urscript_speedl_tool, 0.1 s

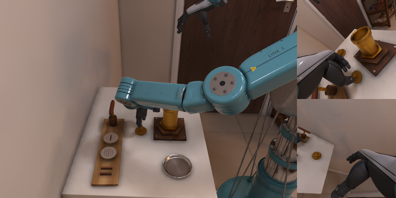R 183 367 973, 0 100 0, -90 0 44, 96, tips 15 -13 123, 21 106 124, 4 106 125. L -22 601 709, -1 100 1, -16 1 -99, 25, tips 15 -27 125, 24 -67 125, 6 -67 125. Base. Camera 657, 1 58 81, 100 -1 0

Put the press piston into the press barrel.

speedl(in_tool([0.000, 0.000, 0.000, 0.00, 0.00, 0.00]), a=5) # right
rq_move(0) # right
set_thumb([0.000, 0.000, 0.000]) # right
set_index([0.000, 0.000, 0.000]) # right
set_middle([0.000, 0.000, 0.000]) # right
speedl(in_tool([-0.001, -0.003, 0.040, 0.00, 0.00, 0.00]), a=5) # left
rq_move(188) # left
set_thumb([0.000, 0.000, 0.000]) # left
set_index([0.000, 0.000, 0.000]) # left
set_middle([0.000, 0.000, 0.000]) # left
set_base([0.000, 0.000, 0.00])
